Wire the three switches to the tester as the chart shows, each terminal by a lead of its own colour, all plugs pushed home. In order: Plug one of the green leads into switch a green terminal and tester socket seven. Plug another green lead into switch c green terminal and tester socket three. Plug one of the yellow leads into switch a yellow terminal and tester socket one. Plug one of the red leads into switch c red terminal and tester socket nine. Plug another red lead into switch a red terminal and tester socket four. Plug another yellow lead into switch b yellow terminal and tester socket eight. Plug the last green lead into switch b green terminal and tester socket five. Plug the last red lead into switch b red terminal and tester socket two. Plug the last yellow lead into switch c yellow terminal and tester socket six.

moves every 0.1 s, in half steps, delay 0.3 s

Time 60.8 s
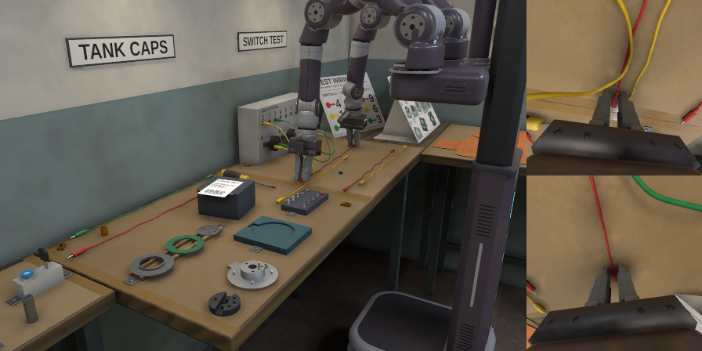C519 R594620673510598515415500552018e602495654 L531619574491598485586500448017e546494576

hold
hold
R503498499 L504494498
R508474495 L510470494
R517444487 L520442489
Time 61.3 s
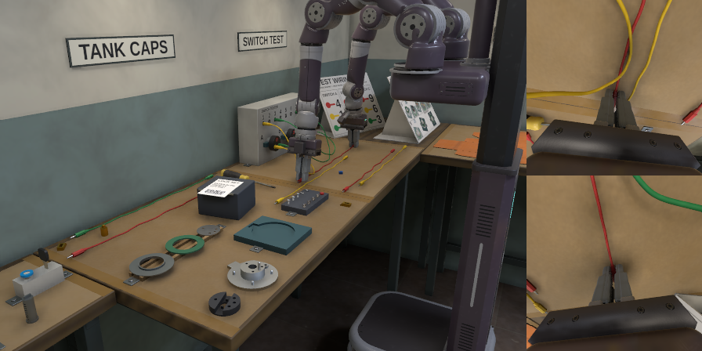C519 R594620673510598515415501552010e602495654 L531619575491599485586500449009e546494575

R537424473 L541424478e549430473
R553420462 L556420468
R560422457 L562422462
R554424460498496499500 L558422469498504499500
R533420471498486499500 L542420488498514499500
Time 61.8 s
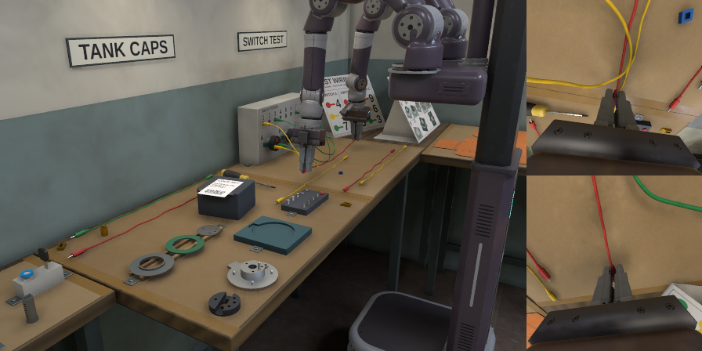C519 R599608670509598515415500552010e609481648 L537606572490598486586501448009e556479570

R512424484499476497500 L528426512498524499500
R495444501499470497500e505462491 L519446543499530497500e535454511
R483464518499468497500 L510468569499534497500
R478476529500466500500 L509480584501536498500
R475482534500466500500 L508486593501536498500
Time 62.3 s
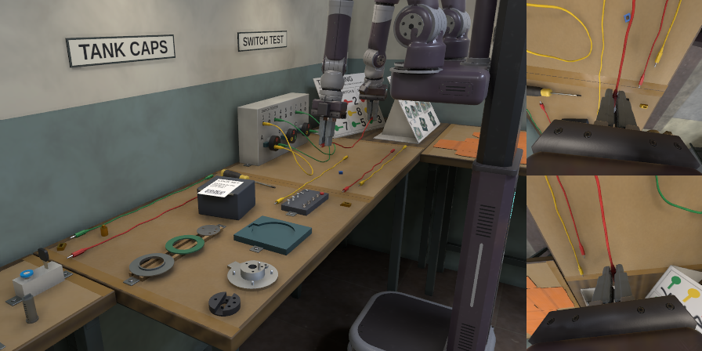C519 R607587662507598517408500540010e618462641 L549585569488598487578501437009e568461566

R475486534500466500500 L510490597500534500500
R473488533500466500500 L510494597502536501500
R475488534502466501500 L509494598503536499500
R476490532503468499500 L511494599503536499500
R473490533500468500500 L511496599501536498500
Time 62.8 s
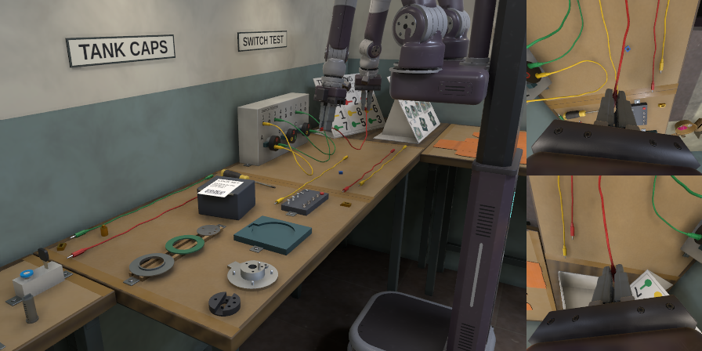C519 R601582671502599517400500508010e615458647 L551581594485598490553500415009e573459580

R472488535500466500500 L509496598501536498500
R472488535502466501500 L509496598503536499500
R475490531502468501500 L510494597503534499500
R478490529500470500500 L511494588502532501500
R479490527501472498500 L510496582502530501500
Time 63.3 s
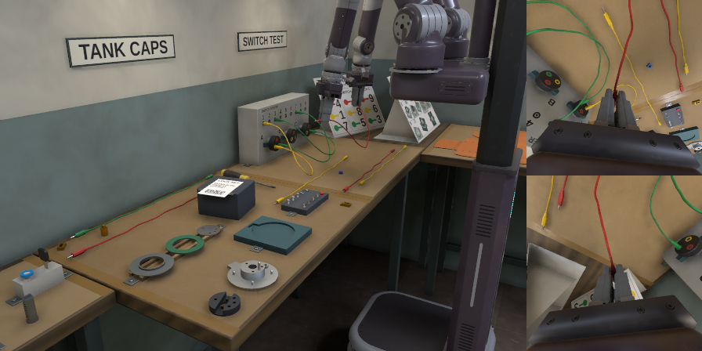C519 R593579681496598517403500476010e612456656 L554580621483598496522499402009e577463593

R478490529503472499500 L508496581503528499500
R476488530502472501500 L508494581503530499500
R476488530499470502500 L510494585503532499500
R475488531497466501500 L510496589500534500500
R473492530500464500500 L508506588502534501500
